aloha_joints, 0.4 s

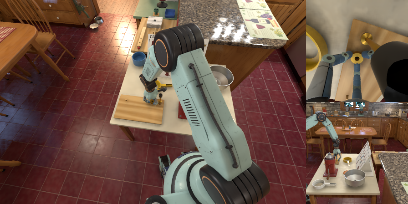R joints -18 50 99 -13 27 -120, 454 141 27, -3 -7 -100, -86 51 -1, 27, tips 0 -21 146, 19 11 146, -19 11 145. Torso joints 283. Base. Camera 36 200 795, 47 -7 -88, -15 -99 0
[-0.311, 0.879, 1.721, -0.222, 0.479, -2.100, 0.19, 0.000, -0.021, 0.146, 0.019, 0.011, 0.146, -0.019, 0.011, 0.145, 0.283, 0.000, 0.000, 0.000]

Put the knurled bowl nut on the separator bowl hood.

[-0.313, 0.859, 1.730, -0.222, 0.492, -2.099, 0.08, 0.000, -0.008, 0.141, 0.004, 0.002, 0.139, -0.005, 0.003, 0.138, 0.283, 0.000, 0.000, 0.000]
